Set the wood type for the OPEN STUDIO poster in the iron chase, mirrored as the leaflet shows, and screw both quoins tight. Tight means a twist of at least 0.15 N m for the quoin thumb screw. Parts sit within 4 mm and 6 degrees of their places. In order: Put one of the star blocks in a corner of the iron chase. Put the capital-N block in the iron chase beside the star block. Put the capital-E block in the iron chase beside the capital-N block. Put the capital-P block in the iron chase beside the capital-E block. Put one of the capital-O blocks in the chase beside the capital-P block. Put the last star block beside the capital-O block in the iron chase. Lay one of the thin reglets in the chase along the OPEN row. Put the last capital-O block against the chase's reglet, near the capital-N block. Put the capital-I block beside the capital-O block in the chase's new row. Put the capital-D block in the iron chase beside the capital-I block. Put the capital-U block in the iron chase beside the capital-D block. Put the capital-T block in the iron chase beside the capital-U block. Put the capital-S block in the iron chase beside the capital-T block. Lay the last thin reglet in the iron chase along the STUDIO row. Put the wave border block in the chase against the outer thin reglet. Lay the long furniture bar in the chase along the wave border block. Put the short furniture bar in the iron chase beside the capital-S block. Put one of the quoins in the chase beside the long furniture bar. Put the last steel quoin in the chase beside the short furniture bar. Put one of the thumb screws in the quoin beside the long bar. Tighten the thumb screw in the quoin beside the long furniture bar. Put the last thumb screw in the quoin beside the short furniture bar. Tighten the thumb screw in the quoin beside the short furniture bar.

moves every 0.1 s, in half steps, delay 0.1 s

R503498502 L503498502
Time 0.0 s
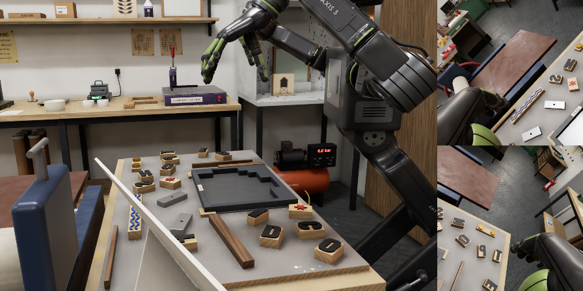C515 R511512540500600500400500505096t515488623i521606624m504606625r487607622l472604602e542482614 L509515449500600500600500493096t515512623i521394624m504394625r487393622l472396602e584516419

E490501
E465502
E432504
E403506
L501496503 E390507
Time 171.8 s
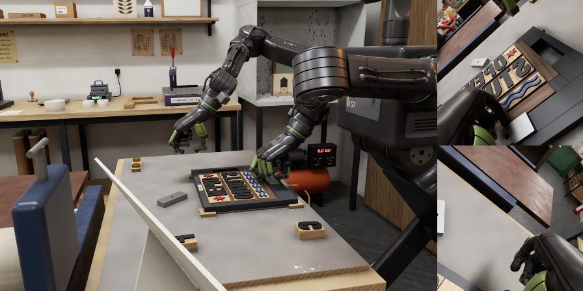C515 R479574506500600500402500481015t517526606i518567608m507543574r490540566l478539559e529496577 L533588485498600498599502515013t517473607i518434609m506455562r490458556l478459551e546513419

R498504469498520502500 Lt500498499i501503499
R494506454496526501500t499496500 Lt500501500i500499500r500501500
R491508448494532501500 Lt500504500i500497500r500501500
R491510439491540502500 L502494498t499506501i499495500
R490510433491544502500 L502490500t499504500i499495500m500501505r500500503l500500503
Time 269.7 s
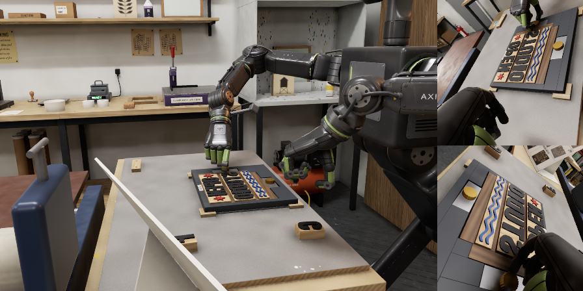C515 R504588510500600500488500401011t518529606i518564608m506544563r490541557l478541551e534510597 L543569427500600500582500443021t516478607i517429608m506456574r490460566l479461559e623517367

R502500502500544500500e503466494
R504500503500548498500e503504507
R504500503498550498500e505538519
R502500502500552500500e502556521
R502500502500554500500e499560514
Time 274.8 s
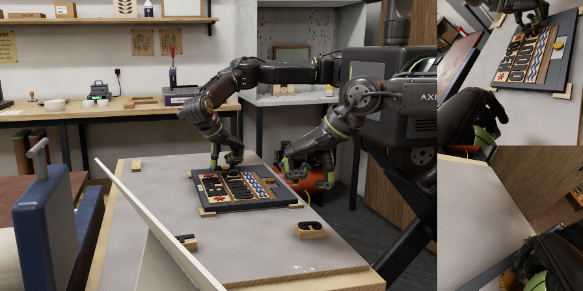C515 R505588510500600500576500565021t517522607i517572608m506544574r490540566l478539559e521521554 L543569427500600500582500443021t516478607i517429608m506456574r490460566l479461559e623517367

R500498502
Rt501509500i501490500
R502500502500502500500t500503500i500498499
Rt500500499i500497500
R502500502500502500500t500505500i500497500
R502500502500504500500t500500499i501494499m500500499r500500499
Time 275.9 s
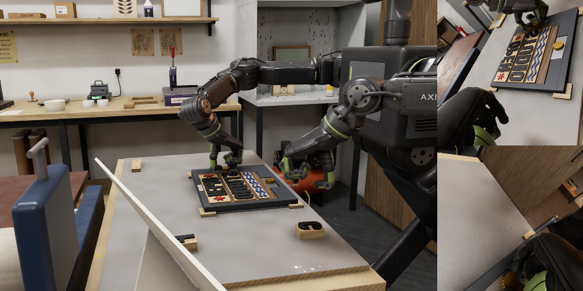C515 R505588510500600500584500555011t517528606i518564607m506543573r490541566l479539559e521522555 L543569427500600500582500443021t516478607i517429608m506456574r490460566l479461559e623517367

R500500502500604500500i501491497m500500497r500500497e504506558
R500500502498610500500t501509497i501490496m500500497r500500497l500500498
R500500502498610500500m500500497r500500497l500500498
R500500502498610500500m500500497r500500497l500500498e523498596
R500500502500612500500m500500497l500501498
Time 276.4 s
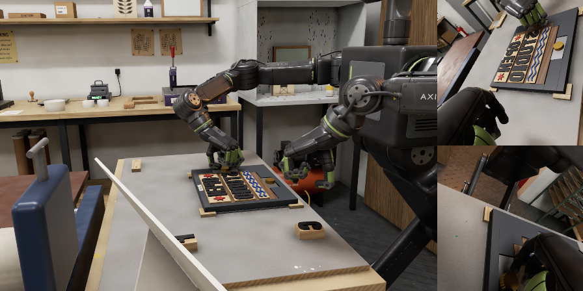C515 R504588510500600500595500467010t517529606i518564608m506543568r490540561l479540555e523524572 L543569427500600500582500443021t516478607i517429608m506456574r490460566l479461559e623517367

R499500504500612500500m500500497r500501497l500501498
R499500504498608502500e539482587 Le500502500
R499500504498600502500m500501498l500501498
R499502504498592502500r499501499e530452548
R499500504498576500500
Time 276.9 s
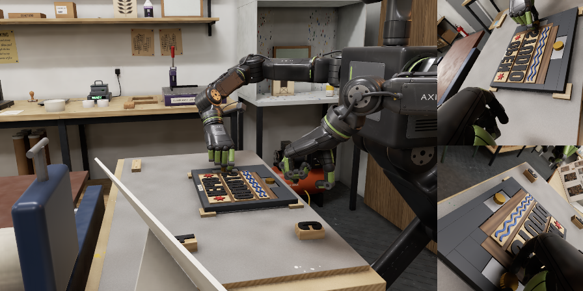C515 R504588510500600501524501403010t517529606i518564608m506544564r490541557l478541552e532519594 L543569427500600500582500443021t516478607i517429608m506456574r490460566l479461559e623517367

R500500502498558500500e511448508
R500500502498550500500m500501499r500501499
R502500502500548500500e503458493
R502502502500548500500e502486498
R504502503500550498500t501507497i501491496e504524513
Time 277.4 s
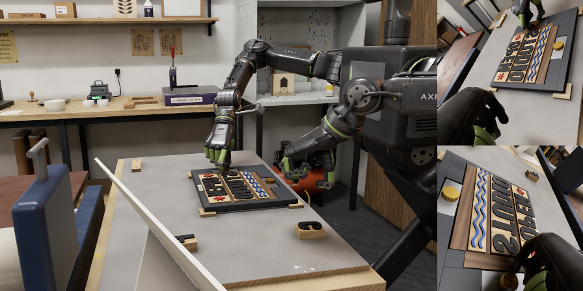C515 R504588510500600500471500404011t517529606i518564608m506545563r490542556l478542551e535506597 L543569427500600500582500443021t516478607i517429608m506456574r490460566l479461559e623517367

R504502503500554498500t502508496i502490495e504552521
R501502504500556500500
R501502504500564500500i502490496
R504502503500582500500
R504502503500596500500
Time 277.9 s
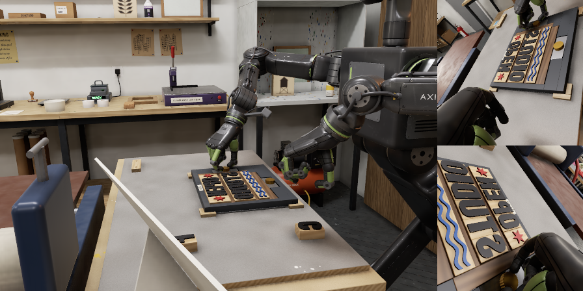C515 R504588510500600500425500433011t518529606i518564608m506545563r490543556l478542551e535514599 L543569427500600500582500443021t516478607i517429608m506456574r490460566l479461559e623517367

R504502503500604500500e459526425
R504502501500606500500
R504502501502592500500
R504502503502570498500e476514432
R504502503502538498500
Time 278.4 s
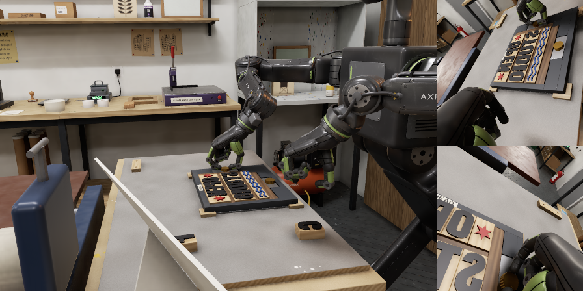C515 R504588510499600499400499510011t517529606i518564608m506545563r490543556l478542551e526522582 L543569427500600500582500443021t516478607i517429608m506456574r490460566l479461559e623517367

hold
hold
R502498502500500500500
hold
hold
hold
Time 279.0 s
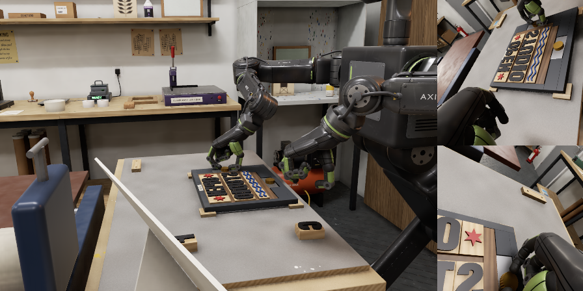C515 R504588510499600499406499533011t518529606i518564608m506545563r490543556l478542551e525522577 L543569427500600500582500443021t516478607i517429608m506456574r490460566l479461559e623517367

R502500502t500507497i501492496
R502502502500498498500t500503499i500497499
R502500502500494498500t500499500i500501500
R502498502500486500500t500496501i500503500
R501498504500464500500t500494500i500505500
R501498504500440500500t499493501i499507500m500499505r500498503l500499501e519482550
R502498502500414500500t499497500i499505500m500499506r500498506l501498505
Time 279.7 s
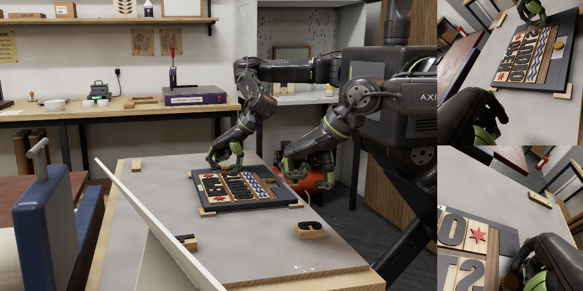C515 R504588510500600500402500520016t517525607i518567608m506545563r490543556l478542551e526521581 L543569427500600500582500443021t516478607i517429608m506456574r490460566l479461559e623517367

R502496502500396500500i499502499m500500506r500498506l500498504
R501498504500396500500m500500506r500500503l500500504e541480573
R500496502498404502500m500499505r500500502l500499504e532470547
R500496500498416500500m500499504r500500502l501499504e521460528
R500494500498432500500r500500502
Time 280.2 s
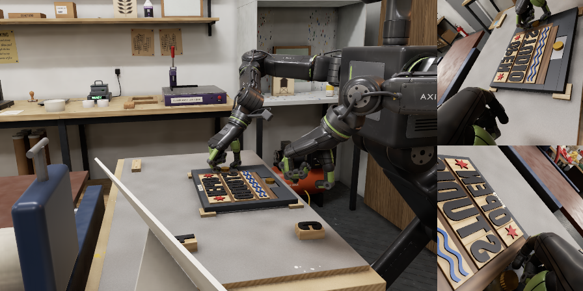C515 R504589511500600501422501438021t516522607i517572607m506544572r490540562l478540557e535515598 L543569427500600500582500443021t516478607i517429608m506456574r490460566l479461559e623517367

R500496500498444500500r500500502
R500498500498448500500r500500502
R498496500500450502500
R500496502500448502500e498526502
R502498500500444500500
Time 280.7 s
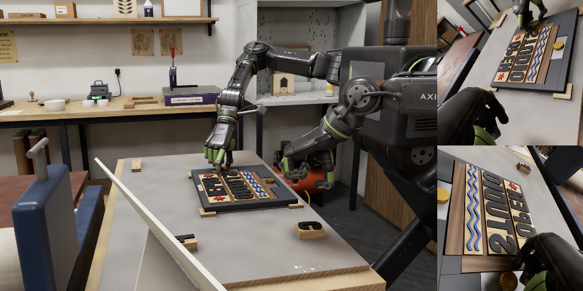C515 R504588510500600500466500406021t516522607i517572607m506543574r490540566l479539559e536509598 L543569427500600500582500443021t516478607i517429608m506456574r490460566l479461559e623516367

R502500500500440500500
R502498500498438500500
R504498501500424500500
R504498501500406502500e466528443
R502498498500392500500
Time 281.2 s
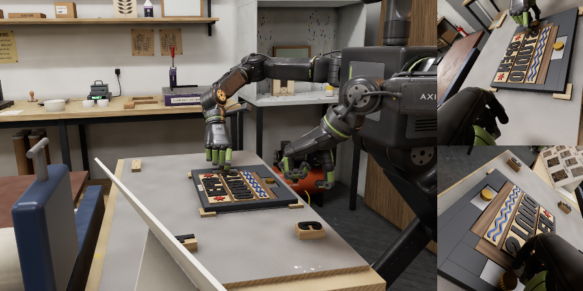C515 R504588510500600500523500403021t516522607i517572607m506543574r490540566l479539559e533520595 L543569427500600500582500443021t516478607i517429608m506456574r490460566l479461559e623517367

R502498498500386500500
R504500499502384500500e464508396
R504500501502384502500
R502498502502396502500
R503500505502416502500e487496430
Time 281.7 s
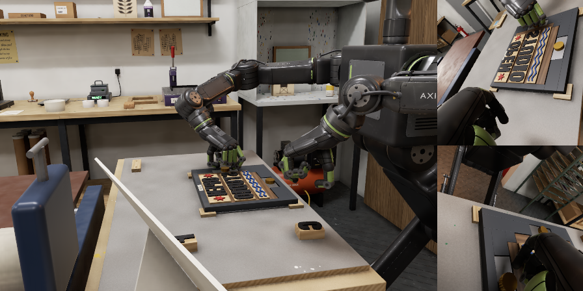C515 R505588510500600499596500471021t516522607i517572607m506543574r490540566l479539559e523524571 L543569427500600500582500443021t516478607i517429608m506456574r490460566l479461559e623516367

R501498504502448502500
R501496504504478501500
R499496504
hold
R500500502500500502500
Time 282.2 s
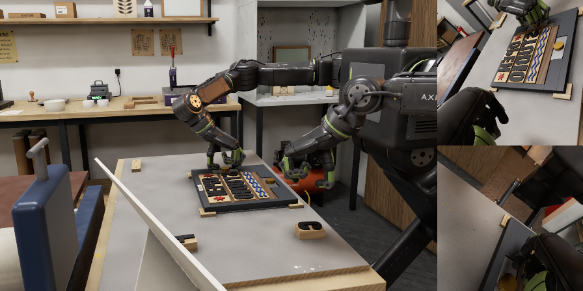C515 R505588510500600500599500512021t516522607i517572607m506543574r490540566l479539559e522523561 L543569427500600500582500443021t516478607i517429608m506456574r490460566l479461559e623517367

hold
R502498502t501508499i501492500
R502502502500502500500t501504500i500499500
R502504502t500499500i500499500
R502502502500502500500t500506500i500495500
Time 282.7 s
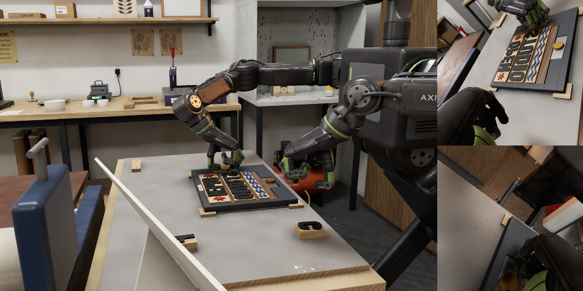C515 R505588510500600500599500512014t517527606i517567608m506543574r490540566l479539559e522524562 L543569427500600500582500443021t516478607i517429608m506456574r490460566l479461559e623517367

R502500502500504500500i501495500
R502498502500504500500t501503499i501495500
R502498502500510500500t500499499i500498499
R502498502500528500500t501502498i501495498m500500498r500500498l500500498
R502498502500552500500t501507497i502492496m500500497r500500497l501500497
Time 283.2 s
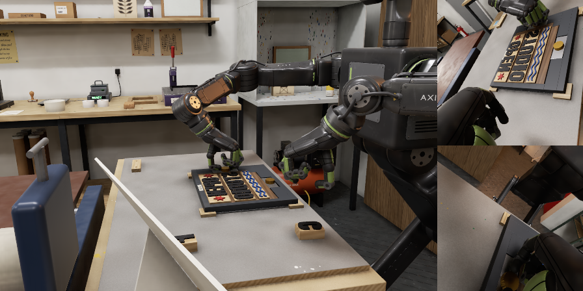C515 R504589510500600500600500507011t517529607i518565608m506543574r490540566l479539559e522524562 L543569427500600500582500443021t516478607i517429608m506456574r490460566l479461559e623517367

R500498502498578500500i501492496m500500497r500500497e511502563
R500498502498596500500t501509497i501490496m500500497r500500497l501501497
R499498504498604500500m500500497r500500497e526494592
R499498504498604500500m500500497r500500497l500500498 Le498492500
R499500504500604500500m500500497r500500497l500500498
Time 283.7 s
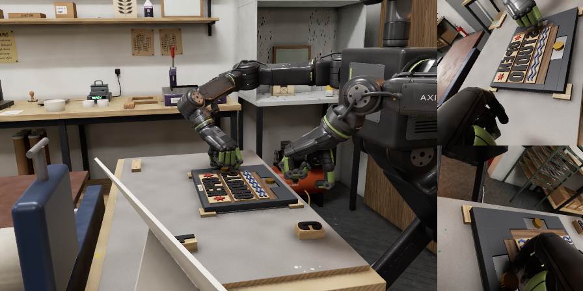C515 R504589510500600500579500439010t517529606i518564608m506543569r490540561l479540555e526524580 L543569427500600500582500443021t516478607i517429608m506456574r490460566l479461559e623518367

R497500504500602500500
R499498504498592502500t501509496m500500497r500501498l500501498
R499500504498582502500e524458537
R500500502498574502500
R500498502500562502500m500501498r500501499l500501499
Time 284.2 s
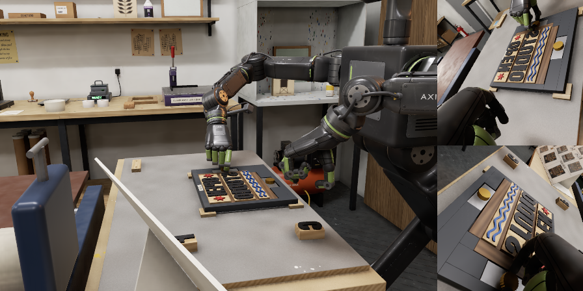C515 R504589510500600500503500400010t518529606i518564608m506544565r490541558l479540552e534517597 L543569427500600500582500443021t516478607i517429608m506456574r490460566l479461559e623517367

R500498502498552500500
R502498502498548498500e504482501
R504500503500552498500m500501499r499501499e506518513
R504500503500560500500
R502500502500566500500
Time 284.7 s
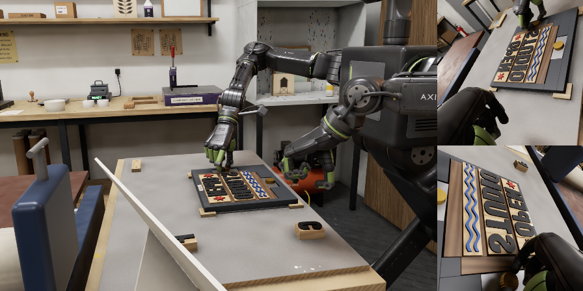C515 R504589510500600500458500409010t518529606i518564608m506545563r490542557l478541551e536510599 L543569427500600500582500443021t516478607i517429608m506456574r490460566l479461559e623517367

R502500502500572500500
R502500502500588500500
R502500502500600500500
R502500502500604500500e459520425
R504500501500600500500
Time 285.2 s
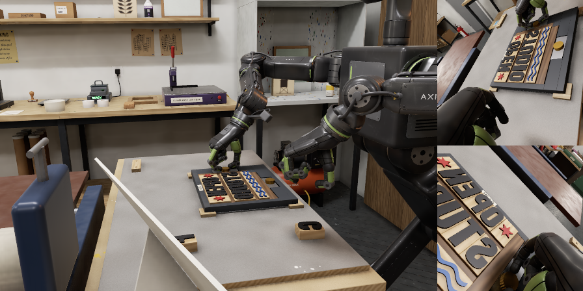C515 R504588510500600500406500466011t515529607i518564608m506545562r490542556l478541551e532519594 L543569427500600500582500443021t516478607i517429608m506456574r490460566l479461559e623517367

R504500499500586500500
R504500499502564500500e477512437
R502502498502534500500
hold
R501502496500502498500t508508497r500501499
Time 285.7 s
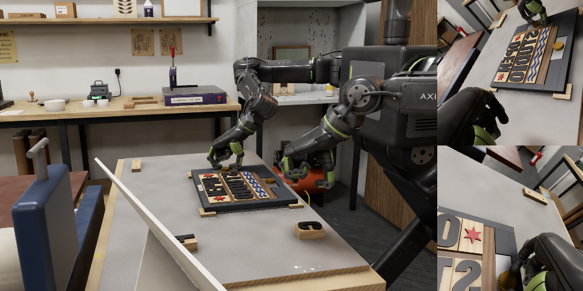C515 R505588511498600500405499531010t512530606i518563608m506545562r490542556l478541551e525522578 L543569427500600500582500443021t516478607i517429608m506456574r490460566l479461559e623517367

hold
R500498500500500500500
hold
R500500498
hold
Rt506507497i501494497
R501502496500492498500t502502499i500498499
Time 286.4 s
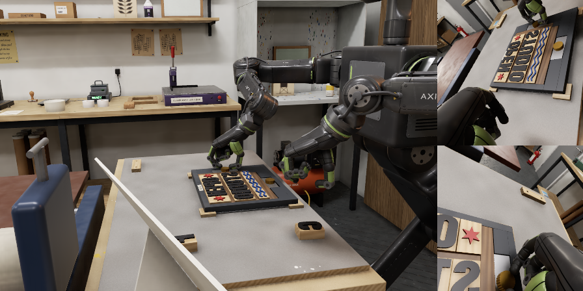C515 R505588511498600500405498531010t513530607i518563607m506545562r490543556l478541551e525522578 L543569427500600500582500443021t516478607i517429608m506456574r490460566l479461559e623517367

R499502494501484496500t500499500i500501500
R501502494500482498500t500496500i500503500
R501502496500482498500t499494501i499505500
R502500498500488498500t502492501i499508500m500499505r500498504l500499502
R502498502500494500500t502496499i499507500m500498507r500499504l501498505
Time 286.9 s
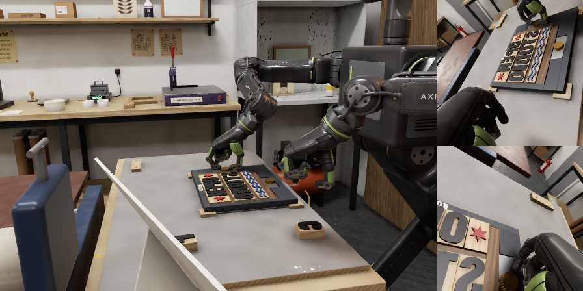C515 R504588510499600500402499521014t513527607i518565607m506545562r490543556l478541551e526522580 L543569427500600500582500443021t516478607i517429608m506456574r490460566l479461559e623517367

R504496503500494500500t503499499i500503500m500498507r500498507l500499504
R502496502500490500500m500500506
R502498502500472500500m500500505r500501503l500500502
R502498502500448500500t501500500r500500502e519486550
R499498504498422500500r500500502
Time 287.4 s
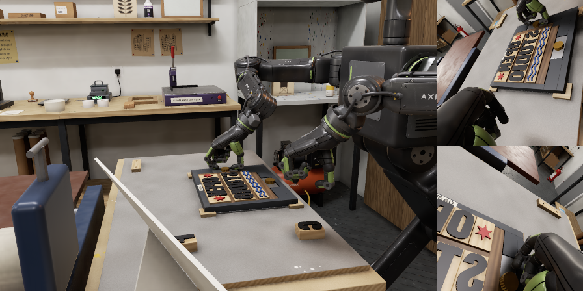C515 R504588510500600500401500511021t516522607i517572607m506543572r490540563l478540556e527521583 L543569427500600500582500443021t516478607i517429608m506456574r490460566l479461559e623517367

R499496504498406500500l500500502e539482572
R502498502500402500500r500500502
R502496500500406500500e526462537
R500496500498420502500l501500501
R498494500496436501500e507462503
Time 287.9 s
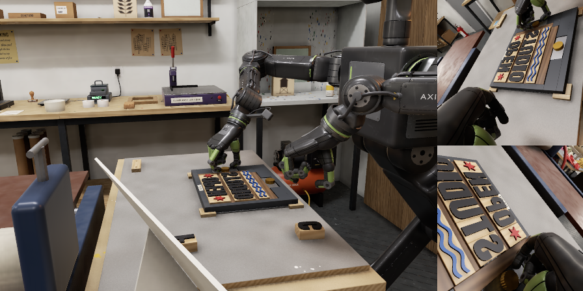C515 R505589510500600502426501433021t517522607i517572607m506543574r490541566l478540559e535515598 L543569427500600500582500443021t516478607i517429608m506456574r490460566l479461559e623517367

R500498502498446500500l501499501
R498496502500450500500e499488496
R498496500500448502500e498524502
R500498500500446502500e499554508
R502500502500444500500e496566501
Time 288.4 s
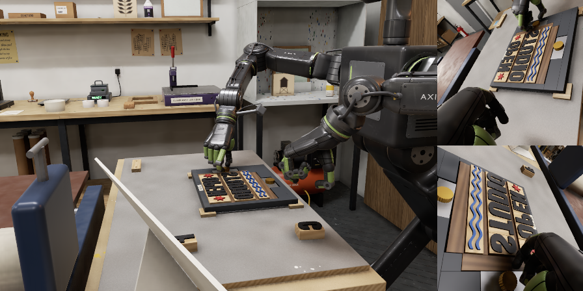C515 R504588510500600501466501406021t517522607i517572607m506543574r490541567l479539560e536511599 L543569427500600500582500443021t516478607i517429608m506456574r490460566l479461559e623517367

R504500503500440500500e495570493
R504498501500424500500e485570473
R502498500500408500500
R502500498498414500500
R502498498500432500500
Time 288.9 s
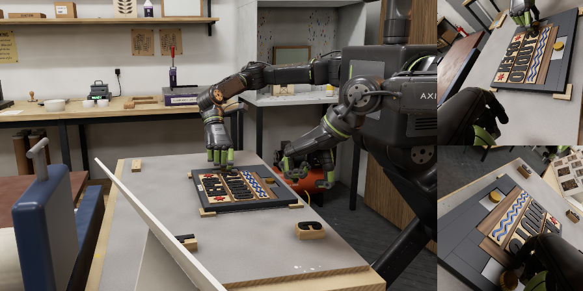C515 R504588510500600500535500406021t517522607i517572607m506543574r490541567l479539560e532528594 L543569427500600500582500443021t516478607i517429608m506456574r490460566l479461559e623516367

R502498500500462500500
R502498500500486500500
hold
hold
R502498502
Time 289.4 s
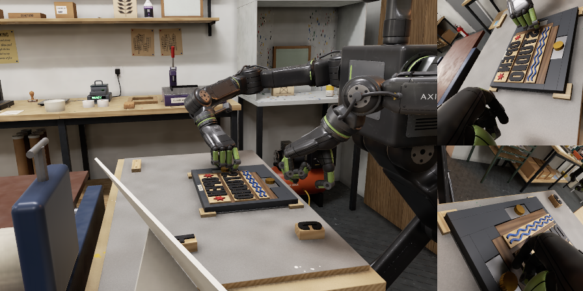C515 R504588510500600499563499422021t517522607i517572607m506543574r490541567l479539560e529530587 L543569427500600500582500443021t516478607i517429608m506456574r490460566l479461559e623516367

hold
R502500502t501505499i500495500
R502502502500502500500
R502504502t500504500i500495500
R502502502500502500500t500502500i500495500
Ri500495500
